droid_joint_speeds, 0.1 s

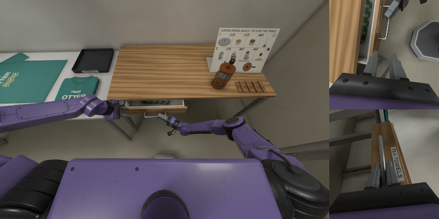R joints 48 20 59 65 -123 62 64, 458 36 770, 50 86 0, 0 0 100, 16. L joints 146 72 9 136 68 39 -45, 398 222 953, 29 -36 -88, -95 -2 -31, 31. Torso joints 824. Base. Head 0 62. Camera 114 0 1521, 47 0 -88, 0 -100 0

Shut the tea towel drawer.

[0.08, -0.20, -0.09, -0.37, -0.02, 0.05, 0.29, 0.89, 0.00, 0.00, 0.00, 0.00, 0.00, 0.00, -0.01, 0.68, 0.000, 0.000, 0.000, 0.00, 0.00, 0.00]
